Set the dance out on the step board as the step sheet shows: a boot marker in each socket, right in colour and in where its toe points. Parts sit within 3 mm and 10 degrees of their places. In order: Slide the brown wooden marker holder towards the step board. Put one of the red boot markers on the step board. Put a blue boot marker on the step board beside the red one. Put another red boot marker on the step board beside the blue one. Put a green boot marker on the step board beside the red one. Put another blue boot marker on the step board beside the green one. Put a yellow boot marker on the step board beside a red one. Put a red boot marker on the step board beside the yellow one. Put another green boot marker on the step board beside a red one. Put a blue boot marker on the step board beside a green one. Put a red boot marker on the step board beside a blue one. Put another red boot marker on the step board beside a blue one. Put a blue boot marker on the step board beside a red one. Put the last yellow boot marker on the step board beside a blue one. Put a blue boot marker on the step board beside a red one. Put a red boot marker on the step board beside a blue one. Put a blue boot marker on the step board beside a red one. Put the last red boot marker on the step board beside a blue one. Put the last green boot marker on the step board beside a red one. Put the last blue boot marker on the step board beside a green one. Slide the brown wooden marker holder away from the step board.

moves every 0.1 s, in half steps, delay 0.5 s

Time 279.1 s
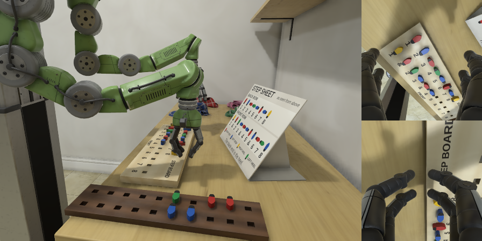C516 R509579421500600501401500517019t519482647i518518647m482517647r482483647e434531407 L513550529501600500573499432126t518574647i518426647m482426647r482574647e442511510

R550510398
R542522413
R531526438
R518524463
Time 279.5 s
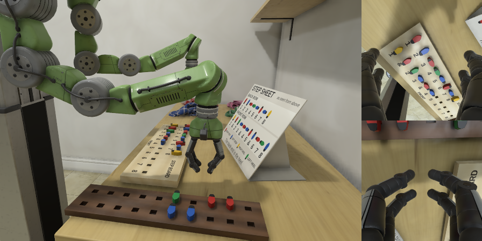C516 R521579396499600501401499517019t519482647i518518647m482517647r482483647e445527399 L513550529501600500573499432126t518574647i518426647m482426647r482574647e442511510

R507514483
hold
Re504482501
hold
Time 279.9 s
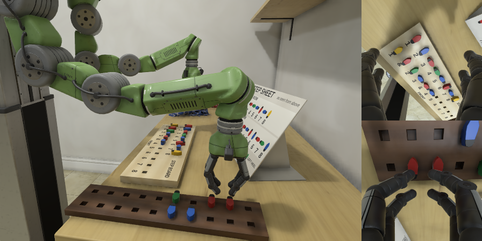C516 R530582378499600501401499517019t519482647i518518647m482517647r482483647e453524392 L513550529501600500573499432126t518574647i518426647m482426647r482574647e442511510

hold
R500514500t500503500i500497500m500497500r500503500
R502526499t500506500i500494500m500494500r500506500
R500520500t500506500
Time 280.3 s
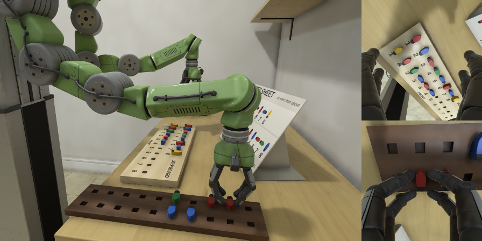C516 R532585374500600500401500517019t519482647i518518647m482517647r482483647e456523390 L513550529500600500573499432126t518574647i518426647m482426647r482574647e442511510

Rt500506500i500494500m500494500r500506500
R498500501t500506500i500494500m500497500r500506500
Rt500503499i500495498m500495498r500505498
Rt500507496i500489494m500488494r500510494
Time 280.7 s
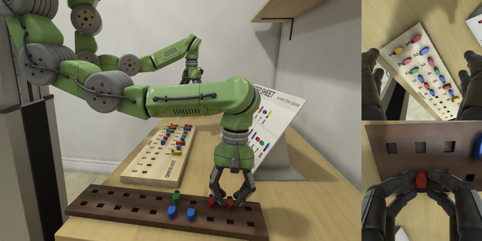C516 R532588374500600500401500517014t519485647i518515647m482515647r482485647e456523390 L513550529500600500573499432126t518574647i518426647m482426647r482574647e442511510

R498498501t500511494i500483491m500482491r500516492
R498486501i500483492r500517492
R497470499
R497454499t499511495
